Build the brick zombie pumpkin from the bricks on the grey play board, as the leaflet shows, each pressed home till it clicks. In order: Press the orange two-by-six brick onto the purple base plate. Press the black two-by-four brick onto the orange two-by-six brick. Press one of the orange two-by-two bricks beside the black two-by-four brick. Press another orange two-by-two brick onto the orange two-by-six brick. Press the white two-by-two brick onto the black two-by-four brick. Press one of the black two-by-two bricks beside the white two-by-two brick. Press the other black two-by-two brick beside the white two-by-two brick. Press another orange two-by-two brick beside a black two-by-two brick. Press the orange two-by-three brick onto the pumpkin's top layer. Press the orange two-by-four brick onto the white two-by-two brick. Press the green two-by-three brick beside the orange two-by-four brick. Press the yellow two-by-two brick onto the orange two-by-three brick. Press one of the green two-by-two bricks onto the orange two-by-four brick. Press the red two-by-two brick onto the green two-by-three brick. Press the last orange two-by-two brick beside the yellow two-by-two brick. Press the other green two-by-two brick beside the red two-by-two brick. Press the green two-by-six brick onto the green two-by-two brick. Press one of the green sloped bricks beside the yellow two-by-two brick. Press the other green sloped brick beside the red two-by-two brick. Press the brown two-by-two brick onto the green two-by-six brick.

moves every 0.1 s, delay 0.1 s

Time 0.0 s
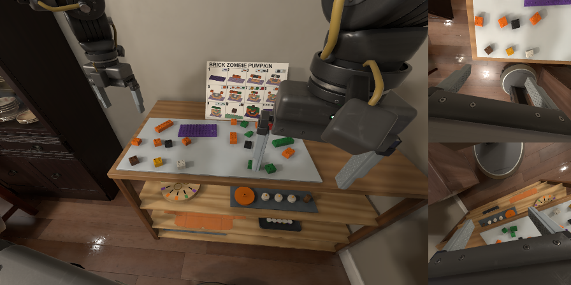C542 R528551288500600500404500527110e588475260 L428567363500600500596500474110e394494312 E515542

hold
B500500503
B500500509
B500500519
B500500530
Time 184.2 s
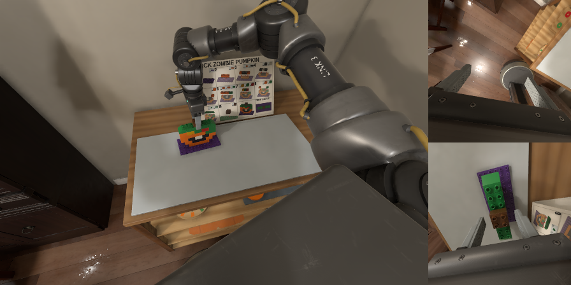C550 R479617377500600500469500595060e535527358 L354563277500600500587500550110e366491216 E470550

R506458490e508463489
R512458483e515462488
R517462475
R521468469e527471490
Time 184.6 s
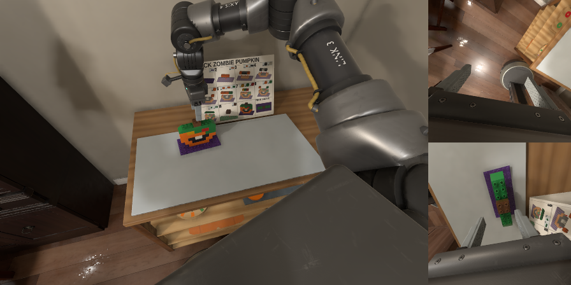C550 R482601372500600501469499595060e540513354 L354563278500600500587500550110e366491217 E470550

R524475465e528472489
R526480463e529477490
R524485463e527485492
R522489466
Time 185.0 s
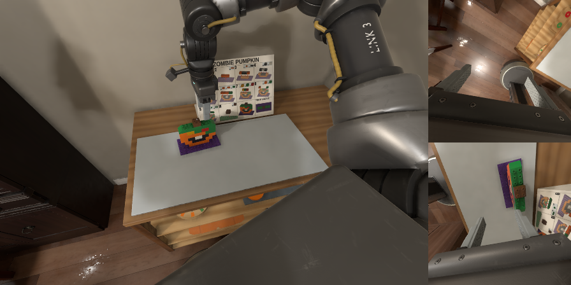C550 R492591357500600501469499595060e552504350 L354563278500600500587500550110e366491217 E470550

R517493475
R511496485
R505499493
hold
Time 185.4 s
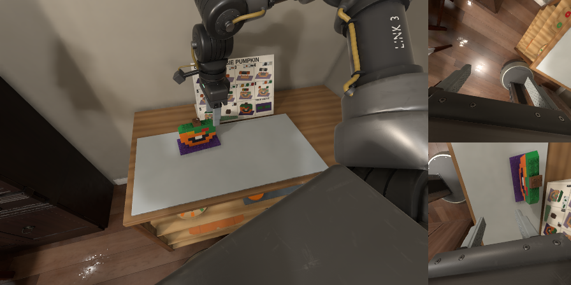C550 R497589350500600501469499595060e557502349 L354562278500600500587500550110e366491217 E470550

hold
hold
hold
hold
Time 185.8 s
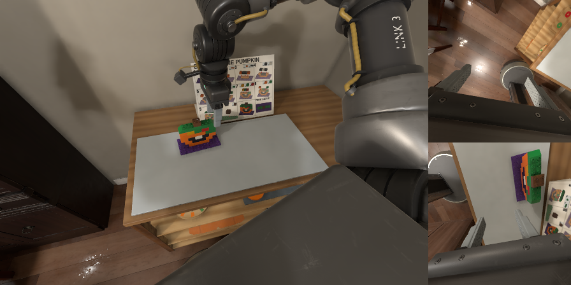C550 R497589350500600500469500595060e557502349 L354562278500600500587500550110e366491217 E470550

hold
hold
hold
hold
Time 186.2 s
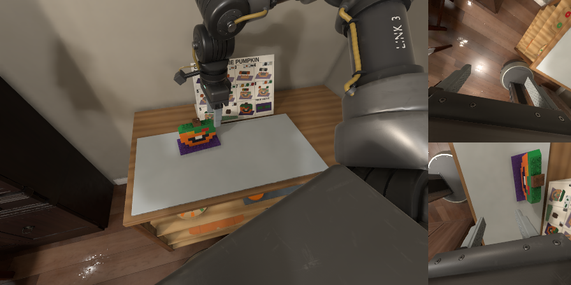C550 R497589350500600500469500595060e557502349 L354563278500600500587500550110e366491217 E470550

hold
hold
hold
hold
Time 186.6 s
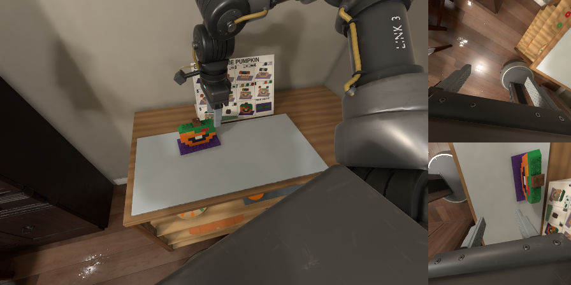C550 R497589350500600500469500595060e557502349 L354563278500600500587500550110e366491217 E470550

done
